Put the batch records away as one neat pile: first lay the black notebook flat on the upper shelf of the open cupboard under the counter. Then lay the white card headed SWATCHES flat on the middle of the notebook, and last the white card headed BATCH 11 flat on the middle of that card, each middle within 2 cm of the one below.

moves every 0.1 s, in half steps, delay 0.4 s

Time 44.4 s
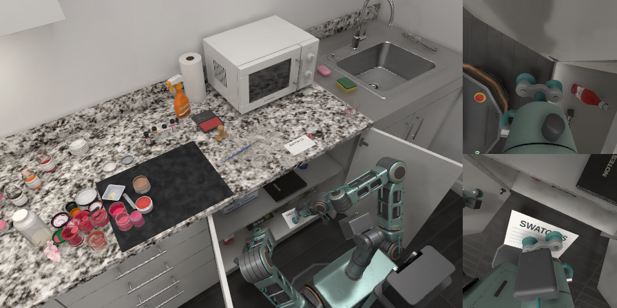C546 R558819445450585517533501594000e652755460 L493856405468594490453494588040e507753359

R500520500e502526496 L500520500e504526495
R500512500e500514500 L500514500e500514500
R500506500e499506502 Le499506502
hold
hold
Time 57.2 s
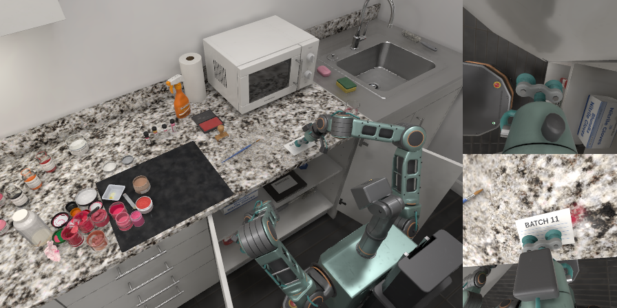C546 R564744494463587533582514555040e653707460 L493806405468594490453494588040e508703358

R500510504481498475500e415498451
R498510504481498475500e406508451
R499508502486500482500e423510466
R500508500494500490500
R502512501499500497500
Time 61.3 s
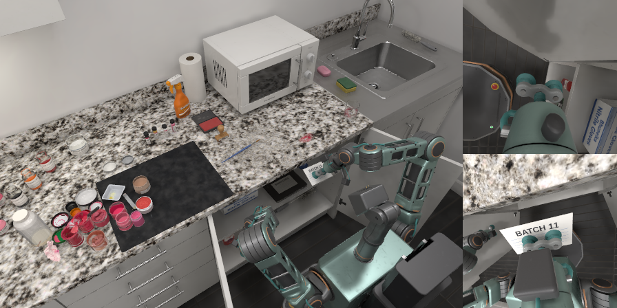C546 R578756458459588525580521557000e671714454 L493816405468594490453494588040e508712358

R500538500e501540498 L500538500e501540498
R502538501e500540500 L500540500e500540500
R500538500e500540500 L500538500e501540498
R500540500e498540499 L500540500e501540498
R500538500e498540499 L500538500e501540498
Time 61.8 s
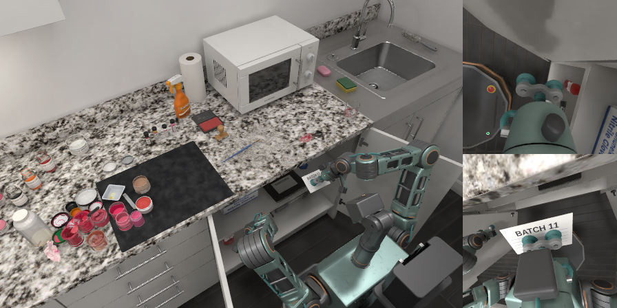C546 R578769458459588525580521557000e671725455 L493829405468594490453494588040e507724359

R500540500e500540500 L500540500e500540500
R500542500e500540500 L500542500e499540502
R500538500e500540500 L500540500e500540500
R500540500e500540500 L500540500e500540500
R500540500e500540500 L500540500e500540500
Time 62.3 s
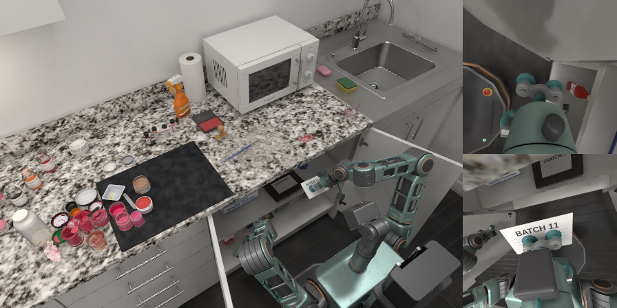C546 R578779458459588525580521557000e671737455 L493840405468594490453494588040e507735359

R500540500e500540500 L500540500e500540500
R500540500e500540500 L501538498e501540498
R500540500e500540500 L500538500e501540498
R500538500e501540498 L500538500e501540498
R500536500e499540497 L500536500e502540496
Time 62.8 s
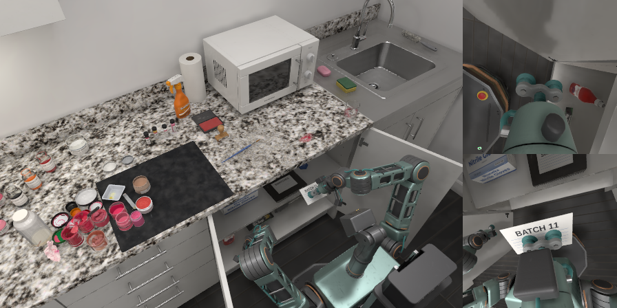C546 R578791458459588525580521557000e671748455 L493851405468594490453494588040e507746359

R501530498e498538495 L500530500e504538491
R501520498e500528496 L500520500e503528493
R500508500e499512497 L500510500e501512498
R500502500
hold
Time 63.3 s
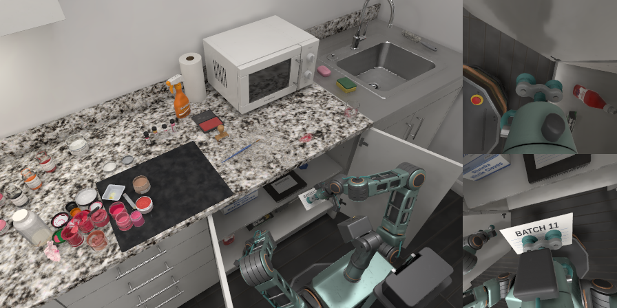C546 R578801458459588525580521557000e671759455 L493861405468594490453494588040e507757359

hold
R498504504
R493514519
R486528538503502499500
R480542557505502498500
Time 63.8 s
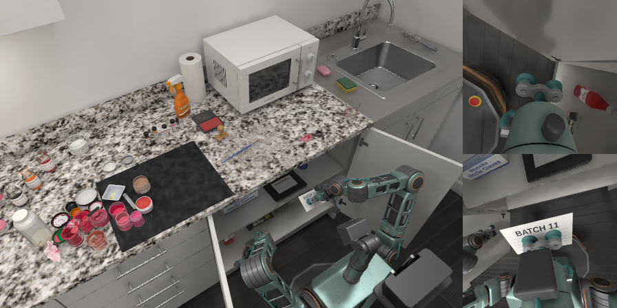C546 R578803458459588525580521557000e671762454 L493863405468594490453494588040e508761358

R473552571505502498500
R470558577505502498500
R472558578505500498500
R472556578504500497500e463526540
R471556579504502495500e459528540
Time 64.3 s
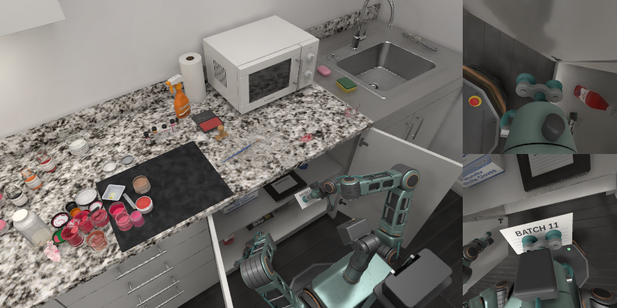C546 R575809465460588527580519556000e668764458 L493863405468594490453494588040e508761358

R471556579503502495500
R469554578501502494500
R469554580500502491500
R468552578497500488500
R472542569488500483500
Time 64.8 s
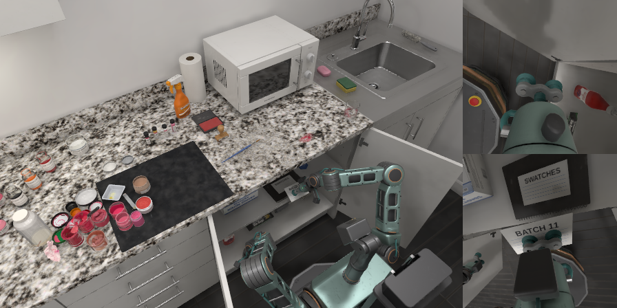C546 R566826489464588530581514556000e658770468 L493863405468594490453494588040e508761358

R475530557482500478500
R483514536481500475500
R490502517478500476500
R492496507477500478500
R493496506481500480500e411510460
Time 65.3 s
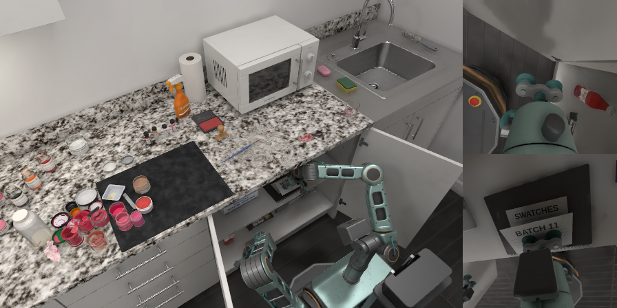C546 R558839509476594524583508555000e642777474 L493863405468594490453494588040e508761358

R496498505485500484500e422512463
R496498503490500489500
R497500501494500495500
hold
hold
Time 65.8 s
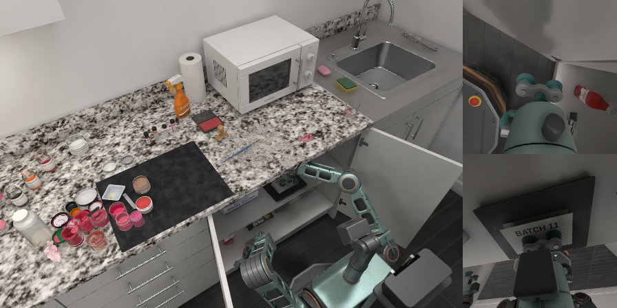C546 R555840514496600505584501554000e617780467 L493864405468594490453494588040e508761358

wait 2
R500502500
R500506500
R500510500
R500512500
R502512501
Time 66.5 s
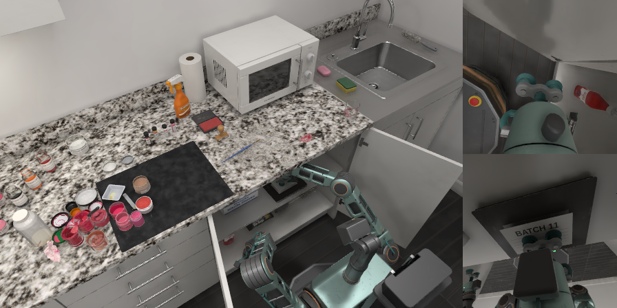C546 R555840514499600501584500554000e610782464 L493863405468594490453494588040e508761358

R502512501
R500510500
R500510500
R500500500
hold
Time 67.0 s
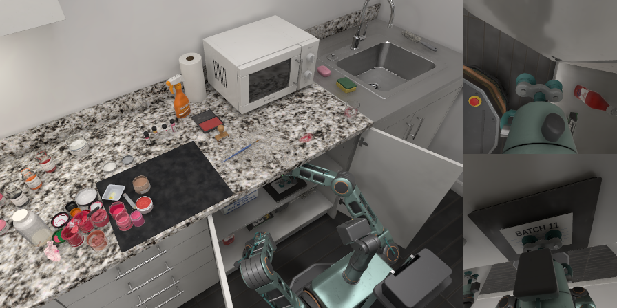C546 R555842514499600501584500554000e611783466 L493863405468594490453494588040e508761358

hold
hold
hold
hold
R500500500500500500530
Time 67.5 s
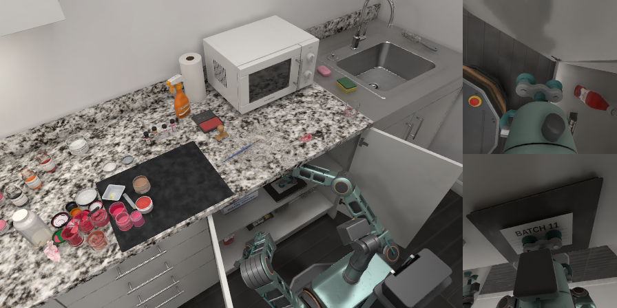C546 R555843514499600501584500554000e611783466 L493864405468594490453494588040e508761358

hold
hold
hold
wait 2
R501494498502500501500
R502482496505500504500
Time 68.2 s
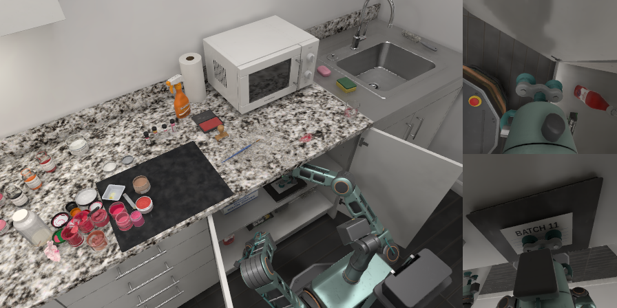C546 R555843514500600501584500554040e611783466 L493863405468594490453494588040e508761358

R504480495511500510500
R510488494518500518500
R514498489525498523500
R518502480527496526500
R531498464526496525500
R552486443523494522500
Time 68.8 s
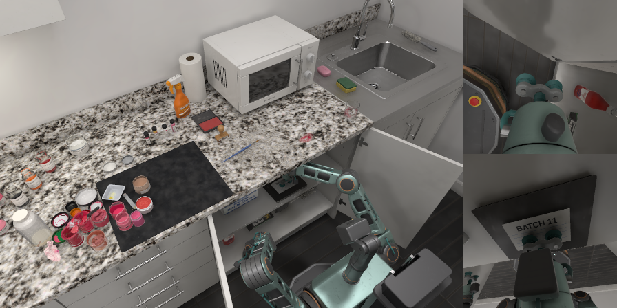C546 R556840513494600507584501554040e616780467 L493864405468594490453494588040e508761358

R567478428520490514500
R573474422514490509500
R573472422509490504500e591484477
R573468422507490499500e582488472
R571468425505492498500
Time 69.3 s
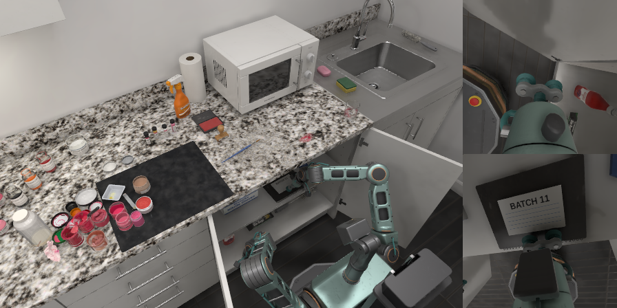C546 R565838503472591529581506559040e647775473 L493863405468594490453494588040e508761358

R566472432504492497500
R557476441502492496500
R544482454502494496500e536504489
R528488469e518510504
R513496486e505506504
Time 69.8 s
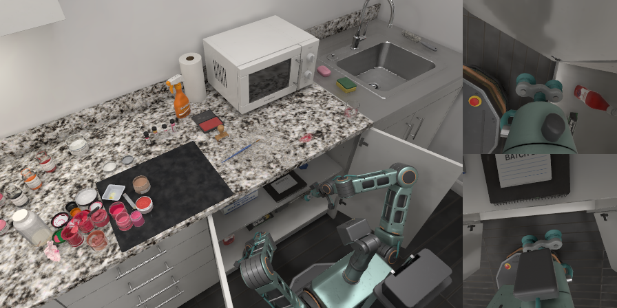C546 R585830482465587535575503566040e672771466 L493864405468594490453494588040e508761358

hold
R500500500499500497500
hold
hold
hold
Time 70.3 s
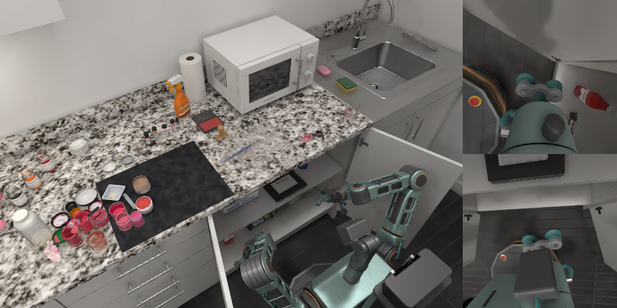C546 R593826473465587536573501569040e682772463 L493863405468594490453494588040e508761358

hold
hold
hold
hold
hold
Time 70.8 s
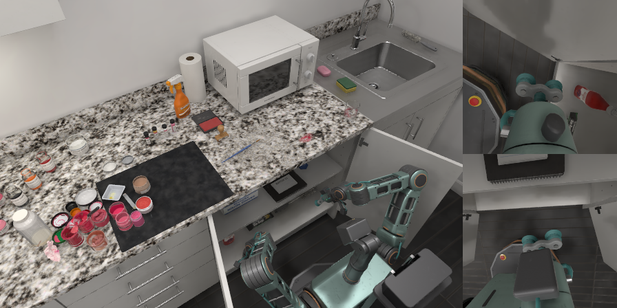C546 R593826473466587535573501569040e682772463 L493863405468594490453494588040e508761358

hold
hold
hold
hold
hold
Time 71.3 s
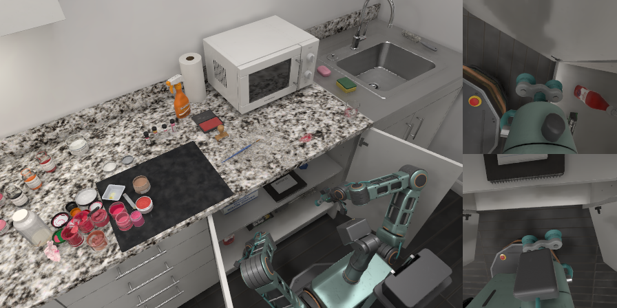C546 R593826473466587535573501569040e682772463 L493863405468594490453494588040e508761358

done
